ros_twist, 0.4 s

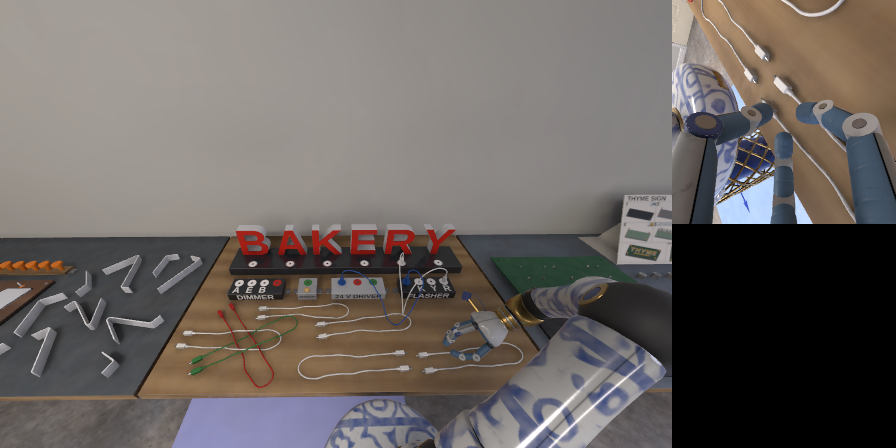R 347 -187 61, -7 75 -66, 6 -66 -75, 25, tips 0 -20 146, 18 11 146, -18 10 146. Base. Camera 28 149 715, 82 -2 -58, -2 -100 0

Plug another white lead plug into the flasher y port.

twist: {linear: {x: 0.002, y: 0.093, z: -0.050}, angular: {x: 0.00, y: 0.00, z: -0.02}}
gripper: {position: 0.025}
thumb: {thumb_x: 0.000, thumb_y: 0.000, thumb_z: 0.000}
index: {index_x: 0.000, index_y: 0.000, index_z: 0.000}
middle: {middle_x: 0.000, middle_y: 0.000, middle_z: 0.000}
cmd_vel: {linear: {x: 0.000, y: 0.000}, angular: {z: 0.000}}
